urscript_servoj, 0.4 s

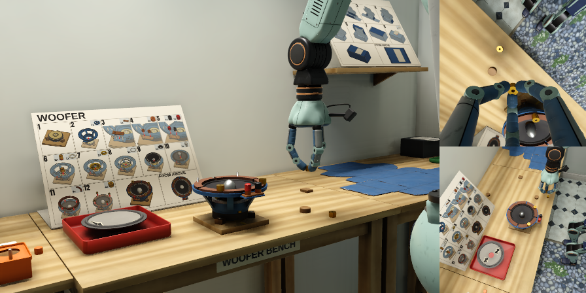R joints 1 17 126 0 28 -100, 368 -10 133, 1 0 -100, -15 99 0, 11, tips 0 -14 147, 12 7 146, -12 6 147. Torso joints 280. Base. Camera -349 746 321, 81 -57 -14, -58 -82 -3
servoj([0.0249, 0.3040, 2.2044, 0.0060, 0.4960, -1.7491])
rq_move(235)
set_thumb([0.000, -0.014, 0.147])
set_index([0.012, 0.007, 0.146])
set_middle([-0.012, 0.006, 0.147])
set_torso([0.280])
set_base([0.000, 0.000, 0.0000])

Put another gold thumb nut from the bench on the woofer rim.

servoj([-0.0989, 0.4365, 1.8783, -0.0228, 0.6901, -1.6051])
rq_move(255)
set_thumb([0.000, -0.005, 0.143])
set_index([0.002, 0.000, 0.140])
set_middle([0.000, 0.000, 0.140])
set_base([0.000, 0.000, 0.0001])
